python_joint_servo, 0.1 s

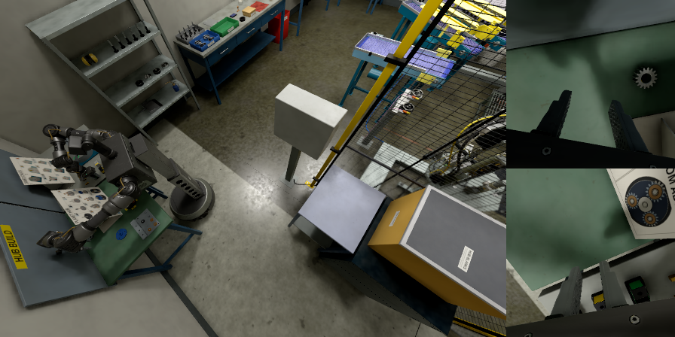R joints 111 39 -118 125 -69 4 79, 436 -269 976, 0 0 -100, 100 6 0, 24. L joints 98 23 -115 73 -68 10 134, 639 252 937, 8 -1 -100, -11 -99 0, 49. Torso joints 762. Base. Camera -479 1045 2245, -18 -40 -90, -83 56 -9
right.servo_j([1.931, 0.687, -2.065, 2.189, -1.202, 0.077, 1.385])
right.gripper.move(0.024)
left.servo_j([1.712, 0.407, -2.000, 1.266, -1.192, 0.180, 2.340])
left.gripper.move(0.049)
torso.move(0.762)
base.move(0.000, 0.000, 0.000)

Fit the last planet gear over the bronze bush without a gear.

right.servo_j([1.932, 0.686, -2.065, 2.188, -1.202, 0.079, 1.386])
left.servo_j([1.680, 0.273, -2.007, 1.141, -1.178, 0.201, 2.360])
base.move(0.000, 0.000, -0.001)
